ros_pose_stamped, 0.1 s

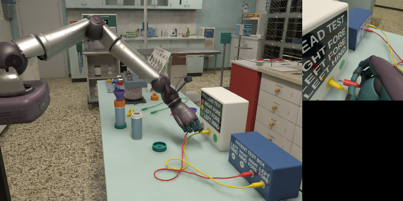R 717 -18 58, 50 15 -85, 15 -99 -8, 1, tips 18 34 106, 19 56 108, 7 44 63, -10 41 57, -21 40 51. Base. Camera 346 -882 486, 20 93 -31, 98 -21 0
pose: {position: {x: 0.7165, y: -0.0176, z: 0.0582}, orientation: {x: -0.960, y: -0.060, z: -0.266, w: 0.060}}
gripper: {position: 0.0012}
thumb: {thumb_x: 0.0176, thumb_y: 0.0340, thumb_z: 0.1064}
index: {index_x: 0.0192, index_y: 0.0561, index_z: 0.1083}
middle: {middle_x: 0.0066, middle_y: 0.0444, middle_z: 0.0628}
ring: {ring_x: -0.0097, ring_y: 0.0407, ring_z: 0.0567}
little: {little_x: -0.0215, little_y: 0.0404, little_z: 0.0512}
base: {forward: 0.0000, left: 0.0000, turn_left: 0.000}

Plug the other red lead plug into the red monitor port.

pose: {position: {x: 0.7072, y: 0.0444, z: 0.0406}, orientation: {x: -0.959, y: 0.003, z: -0.277, w: 0.058}}
gripper: {position: 0.0000}
thumb: {thumb_x: 0.0186, thumb_y: 0.0440, thumb_z: 0.1015}
index: {index_x: 0.0205, index_y: 0.0471, index_z: 0.1033}
middle: {middle_x: 0.0067, middle_y: 0.0447, middle_z: 0.0628}
ring: {ring_x: -0.0097, ring_y: 0.0427, ring_z: 0.0557}
little: {little_x: -0.0213, little_y: 0.0410, little_z: 0.0509}
base: {forward: 0.0001, left: 0.0000, turn_left: 0.000}
